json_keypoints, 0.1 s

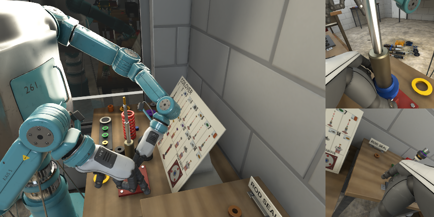R 439 -220 920, 0 14 -99, 100 -4 0, 72, tips 15 -12 123, 16 105 124, 6 44 74. L 405 -19 800, -52 0 -85, -1 100 1, 45, tips 16 -6 125, 15 -88 125, 6 -44 70. Base. Camera 573 -535 1329, -10 85 -51, 99 12 0
{"right": {"points": [438.9, -237.1, 1038.7, 393.4, -218.5, 920.0, 485.3, -222.5, 919.7], "thumb": [15.1, -12.3, 123.0], "index": [15.6, 105.5, 123.8], "middle": [6.1, 44.0, 74.0]}, "left": {"points": [467.9, -18.7, 901.7, 404.5, 13.6, 799.8, 405.3, -51.3, 799.4], "thumb": [15.6, -5.7, 124.7], "index": [14.7, -87.9, 125.4], "middle": [6.4, -43.5, 70.2]}, "base": [0.0, 0.0, 0.000]}

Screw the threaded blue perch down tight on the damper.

{"right": {"points": [438.7, -236.7, 1039.0, 393.4, -218.3, 920.2, 484.9, -222.3, 920.0], "thumb": [15.0, -12.0, 123.1], "index": [15.8, 105.6, 124.2], "middle": [6.1, 44.0, 73.8]}, "left": {"points": [464.2, 0.9, 902.2, 394.1, 12.8, 800.2, 414.0, -49.3, 800.1], "thumb": [15.3, -6.0, 124.7], "index": [14.7, -87.5, 125.4], "middle": [6.5, -43.6, 73.1]}, "base": [-0.1, 0.0, 0.000]}
